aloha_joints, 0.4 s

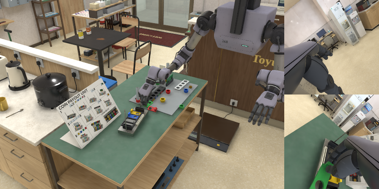R joints -13 29 106 22 -53 3, 431 -410 136, 4 -6 -100, 99 9 3, 4, tips 15 38 124, 21 57 125, 5 57 125, -12 43 56, -28 40 51. L joints 0 12 138 7 -80 11, 470 294 367, 34 -3 -94, -94 -3 -33, 96, tips 15 12 123, 26 -105 124, 5 -106 125, -16 -106 122, -40 -102 103. Torso joints 669. Base. Camera 1531 510 1116, -64 -55 -53, -64 77 -3
[0.001, 0.203, 2.402, 0.124, -1.405, 0.191, 1.00, 0.015, 0.012, 0.123, 0.026, -0.105, 0.124, 0.005, -0.106, 0.125, -0.016, -0.106, 0.122, -0.040, -0.102, 0.103, -0.220, 0.501, 1.853, 0.389, -0.924, 0.049, 0.04, 0.015, 0.038, 0.124, 0.021, 0.057, 0.125, 0.005, 0.057, 0.125, -0.012, 0.043, 0.056, -0.028, 0.040, 0.051, 0.669, 0.000, 0.000, 0.000]

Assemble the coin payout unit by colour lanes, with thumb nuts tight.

[0.001, 0.202, 2.402, 0.124, -1.405, 0.191, 1.00, 0.015, 0.012, 0.123, 0.026, -0.105, 0.124, 0.005, -0.106, 0.125, -0.016, -0.106, 0.122, -0.040, -0.102, 0.103, -0.099, 0.376, 1.724, 0.087, -0.975, 0.324, 0.00, 0.019, 0.066, 0.111, 0.020, 0.042, 0.120, 0.005, 0.042, 0.118, -0.012, 0.043, 0.056, -0.027, 0.040, 0.051, 0.669, 0.000, 0.000, 0.000]
